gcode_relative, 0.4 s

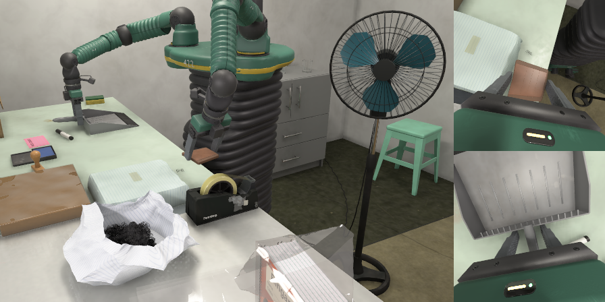R 474 -453 34, -1 0 -100, 29 96 0, 54. L 485 352 110, -9 -45 -89, -98 19 0, 85. Base. Camera 1245 1179 572, -67 -64 -38, -68 73 -1

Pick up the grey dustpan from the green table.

T1 G91 G1 X-9.2 Y2.4 Z-0.8
T2 G91 G1 X0.0 Y0.0 Z0.0 A0.0 B0.0 C0.0 S75.2
